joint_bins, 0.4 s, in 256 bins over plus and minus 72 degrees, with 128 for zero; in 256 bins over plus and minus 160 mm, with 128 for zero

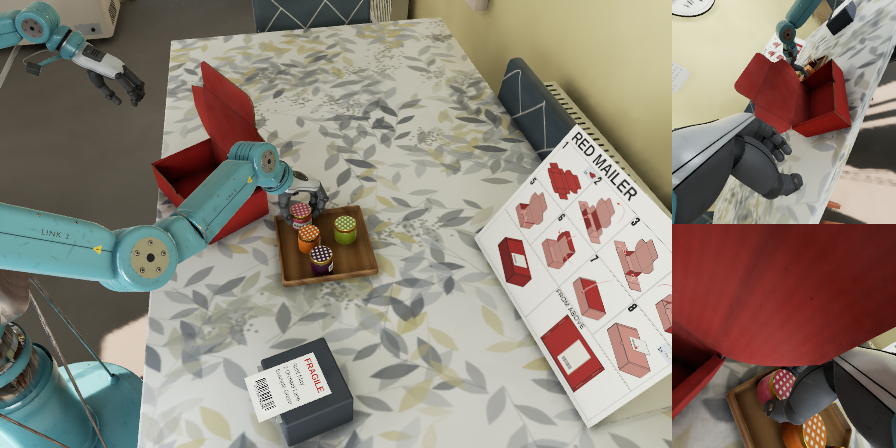R joints 49 13 -37 61 15 -62 31, 635 -179 37, -5 0 -100, 100 -5 -5, 38, tips 15 21 124, 21 74 125, 4 73 125. L joints 23 58 -23 116 66 -54 -20, 474 266 162, 22 0 -98, -63 77 -14, 30, tips 15 -24 124, 21 -69 125, 4 -69 125. Torso joints 319. Base. Camera 197 -862 831, 43 55 -71, 78 -62 -1

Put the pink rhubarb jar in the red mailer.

129 134 130 149 131 110 129 62 128 128 128 128 128 128 128 128 128 128 128 128 128 128 128 128 81 128 128 128 128 128 128 128 128 128 128 128 128 128
